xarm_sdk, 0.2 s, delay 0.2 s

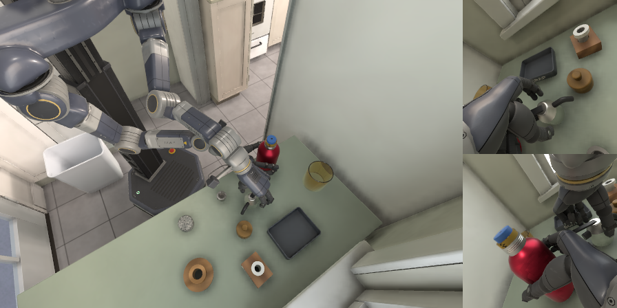R 635 62 88, 64 71 -28, 74 -67 0, 95, tips 15 -8 124, 21 101 126, 4 102 125, -13 102 122, -28 101 104. L 650 -89 55, 0 1 -100, -100 9 0, 62, tips 15 -8 124, 24 -86 126, 6 -85 125, -10 -40 66, -22 -40 56. Camera 717 -346 736, -26 46 -85, 88 48 -1
right.set_servo_cartesian([634.6, 61.9, 87.6, -179.8, -73.7, 47.8])
right.set_gripper_position(840)
right.move_thumb(14.9, -8.4, 124.2)
right.move_index(20.9, 100.9, 125.8)
right.move_middle(3.8, 102.0, 125.4)
right.move_ring(-12.9, 101.6, 121.8)
right.move_little(-28.0, 101.0, 104.1)
left.set_servo_cartesian([650.4, -89.0, 55.4, 179.9, 0.3, -95.4])
left.set_gripper_position(553)
left.move_thumb(15.3, -7.9, 124.0)
left.move_index(23.5, -85.6, 125.7)
left.move_middle(6.0, -85.2, 125.1)
left.move_ring(-9.8, -40.5, 66.2)
left.move_little(-21.8, -39.8, 56.4)

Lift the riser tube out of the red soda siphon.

right.set_servo_cartesian([623.6, 49.7, 92.1, -179.8, -73.7, 47.8])
right.set_gripper_position(836)
right.move_thumb(14.8, -8.4, 124.2)
right.move_index(20.8, 100.8, 125.5)
right.move_middle(3.9, 102.4, 125.3)
right.move_ring(-12.8, 100.9, 121.6)
right.move_little(-28.0, 101.1, 104.0)
left.set_servo_cartesian([647.5, -75.8, 146.8, 182.0, -6.5, -91.2])
left.set_gripper_position(552)
left.move_thumb(15.5, -8.2, 124.1)
left.move_middle(6.0, -85.3, 125.0)
left.move_ring(-9.8, -40.5, 66.7)
left.move_little(-21.8, -39.8, 58.7)
